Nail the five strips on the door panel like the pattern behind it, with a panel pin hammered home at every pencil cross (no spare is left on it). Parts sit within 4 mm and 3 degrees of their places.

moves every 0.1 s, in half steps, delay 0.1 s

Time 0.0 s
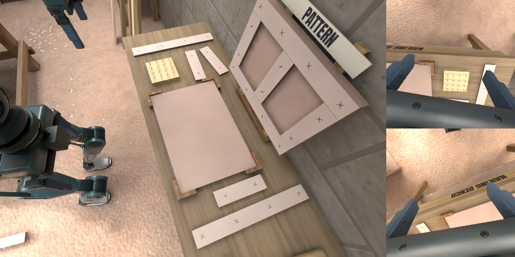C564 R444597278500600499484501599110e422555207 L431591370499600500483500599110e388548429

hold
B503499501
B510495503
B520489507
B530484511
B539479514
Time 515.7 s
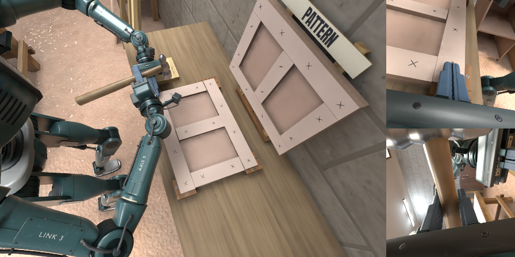C564 R458609357459499591522597512023e463624234 L476650357530546416406500466001e396600433

R464700485450516537500
R495552495488502510500
R513350506537486467500
R506452503510496485500
R487646490465514531500
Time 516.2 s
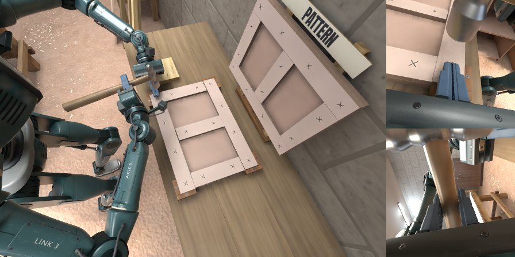C564 R455617356461505592520598503023e463623232 L476650357530546416406500466001e396600433

R493578481483514538500
R514400486521504511500
R567408513520498499500
R617510543506498501500
R628562550497500504500
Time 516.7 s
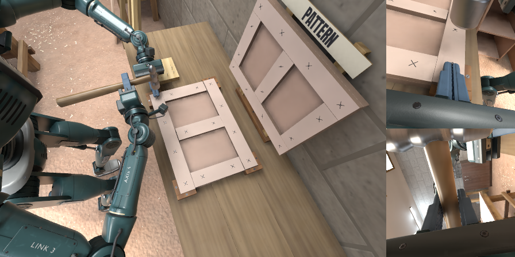C564 R463619356464500593503600502023e461627235 L476650357530546416406500466001e396600433

R572538530
R521508509
hold
hold
R498500500500500500500 L500500500500500500500
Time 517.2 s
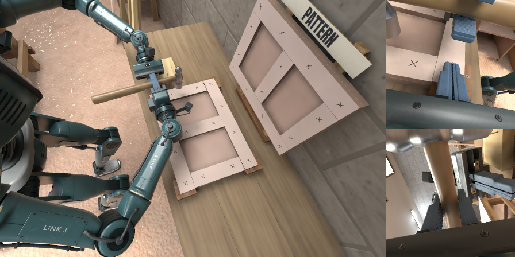C564 R477626361465500594501600500023e462628242 L476650357530546416406500466001e396600433

hold
hold
hold
L500500500500500500512
hold
hold
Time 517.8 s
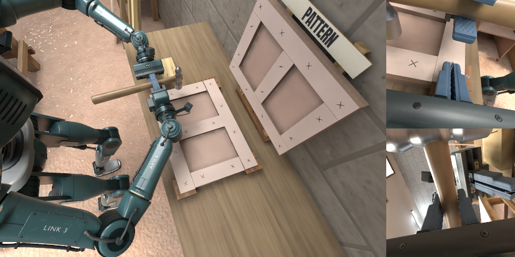C564 R476626361465500594501600500023e462628242 L476650357530546416406500466012e396600433

hold
L498500502
L494496517
R498498500 L483490532
R484494498 L467476536492504499500
R467492493 L451462532484510496500
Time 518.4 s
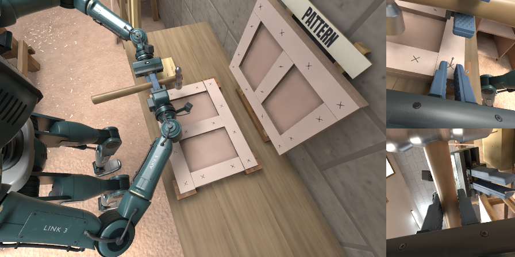C564 R475626361465500594501600500023e462628241 L473648363529544415405499467013e391599436

R447490489 L441452520479512493500
R435488485 L437448505475514492500
R429486486 L437452499475516494500
R433486487 L442456498475514494500
R449490491 L454466498480510495500
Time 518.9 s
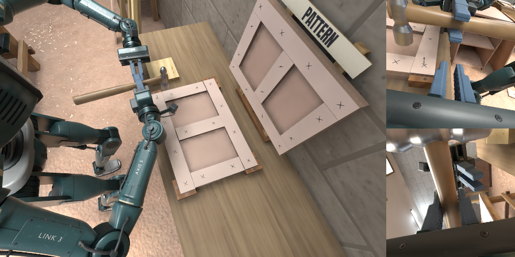C564 R459623357465500594501600500023e459627233 L456635365520523405402499479013e378599439

R463492493 L468474500486508496500
R480494495 L484486500
hold
R500498500 L500500500
hold
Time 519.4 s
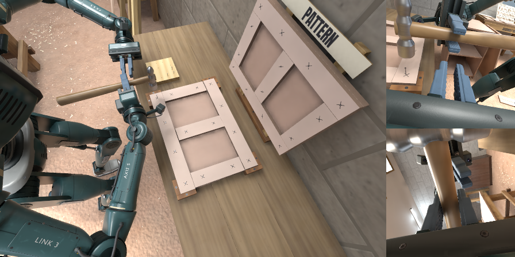C564 R454622356465500594501600500023e459627231 L452631365517516403401499483013e375599439

R502488498505498495500
R519430491527492478500
R531400482543488468500
R509544493502502498500
R479686507457518532500
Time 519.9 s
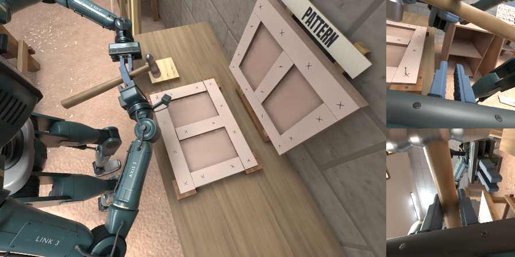C564 R457616355461492592511599513023e457630233 L452631365517516403401499483013e375599439

R492548501491504509500
R519352491538486471500
R506458497508496489500
R477650507462514527500
R492548499492504511500
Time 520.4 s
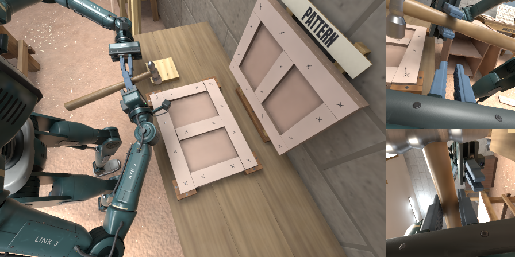C564 R455633355466500594500600501023e454632231 L452632365517516403401499483013e375599439

R519352491538486471500
R506458499508496489500
R477652507462514527500
R492546499493504509500
R519350491539486469500
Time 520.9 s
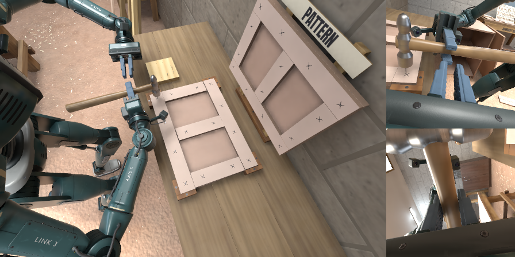C564 R456628355465496593503600506023e453633231 L452632365517516403401499483013e375599439

R506452499510496487500
R479644509462514527500
R477610505466514529500
R494458501493504505500
R504426501503498496500
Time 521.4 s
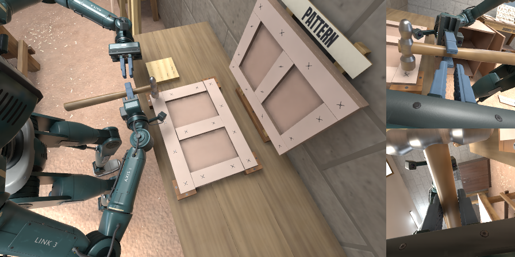C564 R455627356467501594499600499023e457629230 L452631365517516403401499483013e375599439

R502466498
R500496498
hold
hold
hold
R507434493525490479500
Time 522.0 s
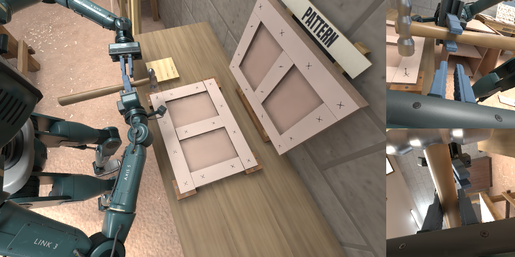C564 R455623356466500594501600500023e458627230 L452631365517516403401499483013e375599439

R512404486541484467500
R502550500500498500500
R488692516459516535500
R494552503491504509500
R508348485537486469500
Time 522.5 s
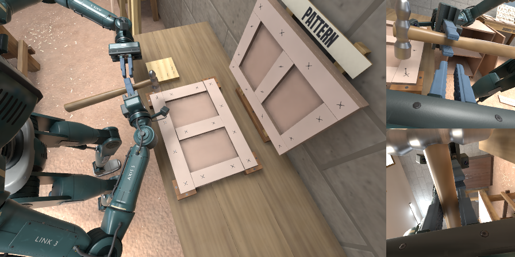C564 R456630356465497593502600504024e453633232 L452632365517516403401499483013e375599439

R505458497507496491500
R486656512462514527500
R496548501491504507500
R510350485536486471500
R503460496507496491500
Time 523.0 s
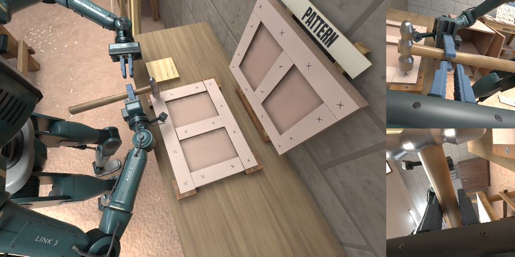C564 R457624355463494593507599509023e456631233 L452631365517516403401499483013e375599439

R486654512462512529500
R496546501491504509500
R508352485538488471500
R503462496509496491500
R486652514462512527500
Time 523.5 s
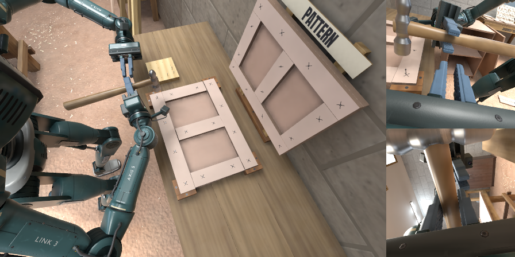C564 R457615354460490591512598516023e455631233 L452631365517516403401499483013e375599439

R496548501491504509500
R510350485538488471500
R503462496509496491500
R486656512462512529500
R496546501491504509500
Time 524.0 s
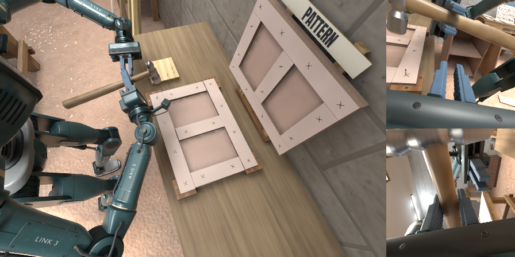C564 R456627355463497593505600506023e453633232 L452631365517516403401499483013e375599439

R510350485539488469500
R505454497510496489500
R488650514460514529500
R488600512
R498434502498502502500
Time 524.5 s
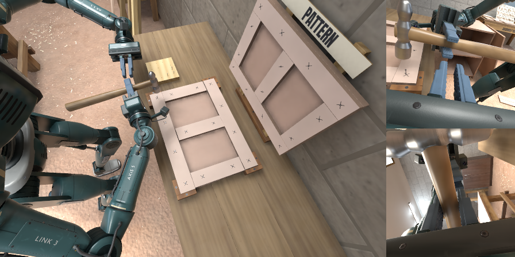C564 R455636356466502594499600497025e455632232 L452632365517516403401499483013e375599439

R502410498507498495500
R500458498
hold
hold
R488442482516490486500
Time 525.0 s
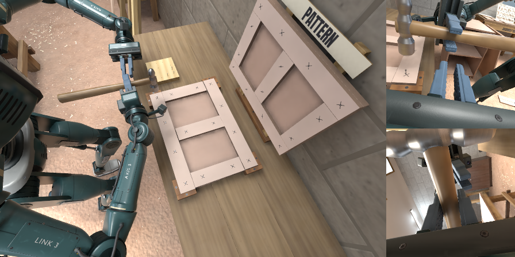C564 R455623356466500594501600500023e459627231 L452632365517516403401499483013e375599439

R480416471525482479500
R499556504488496510500
R521688537456512540500
R505546509490502511500
R480356469535490469500
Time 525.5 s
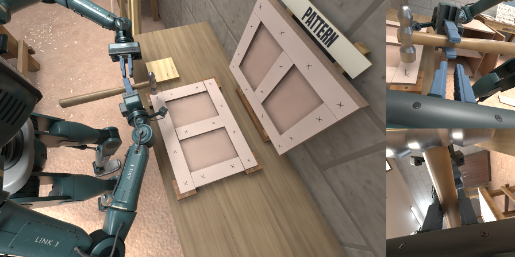C564 R456634357463503593493600494024e457630232 L452632365517516403402499483013e375599439

R493464491505498491500
R516652531462510527500
R507548511491502509500
R482352469537490469500
R493462489507498493500
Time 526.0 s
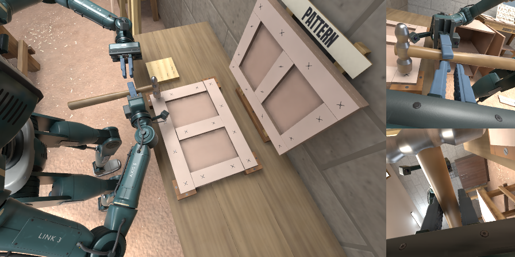C564 R455624355461499592499600501023e458628231 L452632365517516403401499483013e375599439

R516652531464510529500
R505544511492502511500
R480354469537490469500
R493462489505498491500
R516654531461510531500
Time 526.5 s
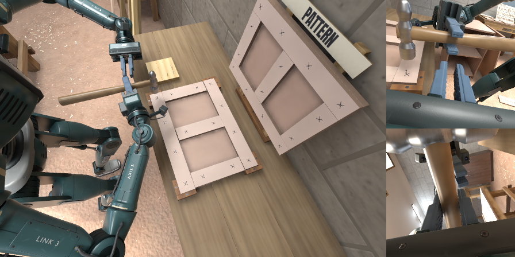C564 R454620354461498592503600504023e458628231 L452631365517516403401500483013e375599439

R507548511490502511500
R480352469537490469500
R493464489505498493500
R516652531461510531500
R507548511491502509500
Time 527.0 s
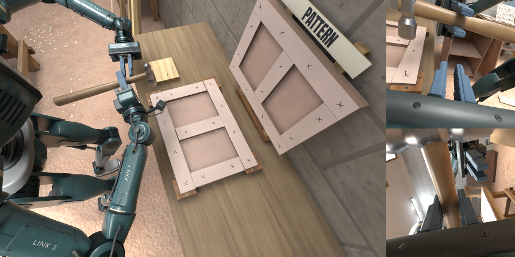C564 R455627355462501592498600498023e457630233 L452631365517516403401500483013e375599439

R480354469537490469500
R493464489507498491500
R516648531462510529500
R507546509491502509500
R480356469536490471500
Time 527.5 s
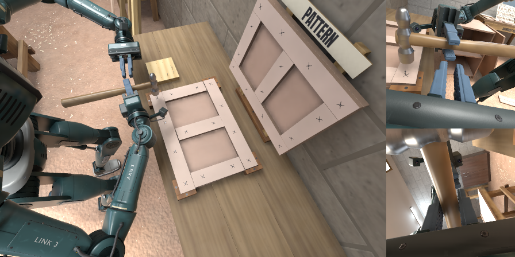C564 R456635358463505593493599492024e457630232 L452632365517516403402499483013e375599439

R493464489507498493500
R516652531462510529500
R507546509491502509500
R480352469537488469500
R491458489509498491500
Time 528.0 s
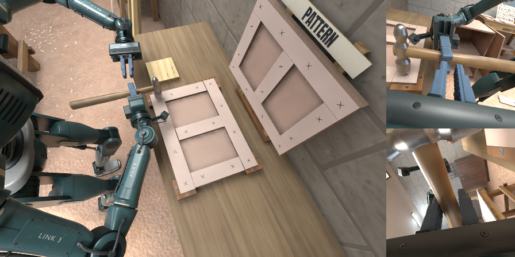C564 R454619354460496591503600506023e458628231 L452631365517516403401499483013e375599439

R518646533461512531500
R518592531468510526500e510500518
R501424504498502500500e533462497
R493400491507498493500e530460486
R497456495505498493500
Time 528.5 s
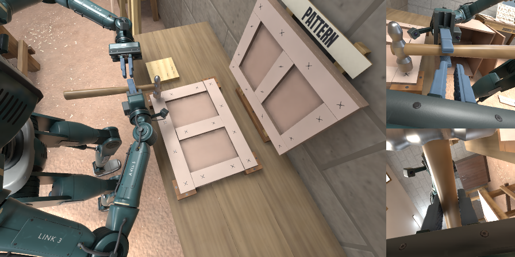C564 R456623358464505593493599492023e463623232 L452631365517516403401499483013e375599439

hold
hold
R487446478522490487500
R481424465533484482500
R500566502491498509500
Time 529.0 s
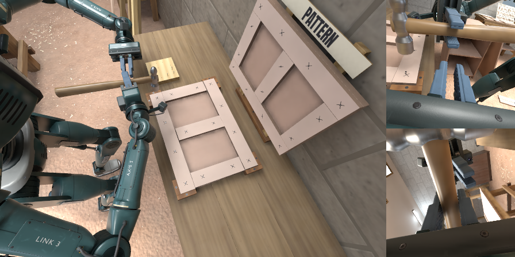C564 R454614354459497591500600503023e460626231 L452631365517516403401499483013e375599439

R518696541453514532500
R505550511489504509500
R483350465538488473500
R493460489507496493500
R513652534462512523500
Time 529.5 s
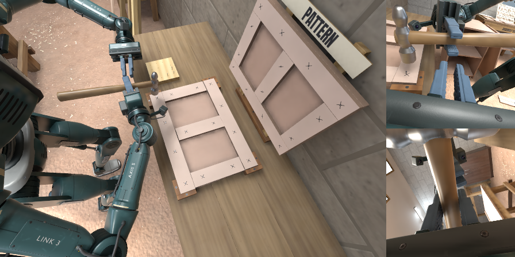C564 R454620355459500591497600498023e460626231 L452631365517517403401500483013e375599439

R505544511491504509500
R483352465538488473500
R495464489507496493500
R515658534458512524500
R507548511489504507500
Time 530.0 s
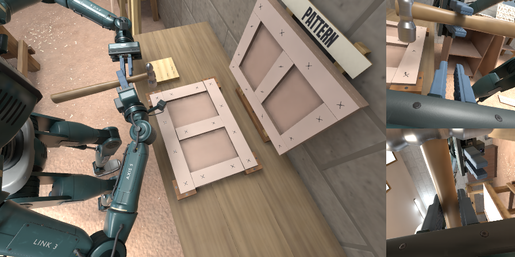C564 R455627356460503592493600494023e459628234 L452631365517517403401500483013e375599439

R485350466538488473500
R493464489507496495500
R513652534460512525500
R505548511489504507500
R485352464538488473500
